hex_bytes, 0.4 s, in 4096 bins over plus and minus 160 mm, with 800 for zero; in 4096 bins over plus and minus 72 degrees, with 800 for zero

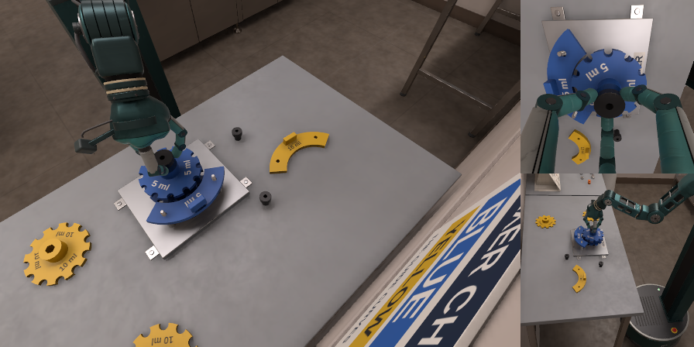R -209 451 316, 0 100 0, -17 0 99, 36, tips 0 -24 152, 24 14 151, -23 13 152. Base. Camera 575, -3 85 53, 100 3 0

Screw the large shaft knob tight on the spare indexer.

7F78068037F6806CB9E158008A779C73878F7688CE790757800800800
